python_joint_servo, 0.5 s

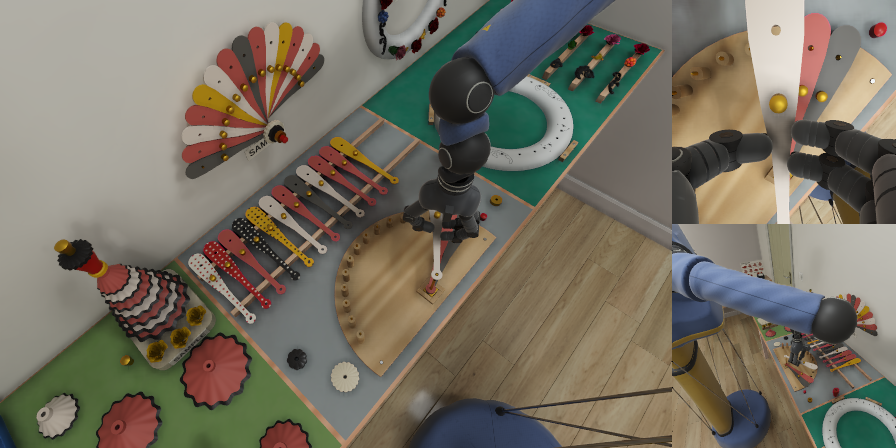R joints 76 46 -114 119 -64 -25 -52, 533 -240 864, 0 -1 -100, -86 -52 1, 13, tips 0 -21 159, 15 15 160, -15 14 160. Torso joints 914. Base. Camera 377 166 1590, 40 -32 -86, -72 -69 -8
arm.servo_j([1.328, 0.809, -1.989, 2.069, -1.119, -0.428, -0.915])
arm.gripper.move(0.013)
arm.move_thumb(0.000, -0.021, 0.159)
arm.move_index(0.015, 0.015, 0.160)
arm.move_middle(-0.015, 0.014, 0.160)
torso.move(0.914)
base.move(0.000, 0.000, 0.000)

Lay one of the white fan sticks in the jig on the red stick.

arm.servo_j([1.300, 0.795, -2.006, 2.030, -1.078, -0.446, -0.947])
arm.gripper.move(0.000)
arm.move_thumb(0.000, -0.019, 0.158)
arm.move_index(0.015, 0.013, 0.158)
arm.move_middle(-0.015, 0.013, 0.159)
torso.move(0.915)
